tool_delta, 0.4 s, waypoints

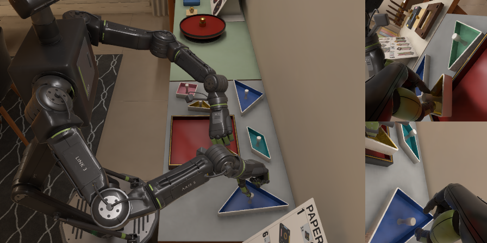R 190 835 543, 25 93 -26, 73 0 68, 17, tips 15 24 124, 15 69 126, 6 43 74, -10 40 66, -22 39 60. L 110 831 704, 29 94 -20, 22 14 97, 3, tips 15 -34 125, 16 -60 125, 6 -45 63, -10 -43 56, -22 -42 51. Base. Camera 912, -2 70 71, 100 3 0

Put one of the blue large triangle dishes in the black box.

R510497527499500500490t500507500i501490500m500500501r500500500l501499500 L504503505494500501497t501491498i501508498m500501501r500500500l500500500 B500500500
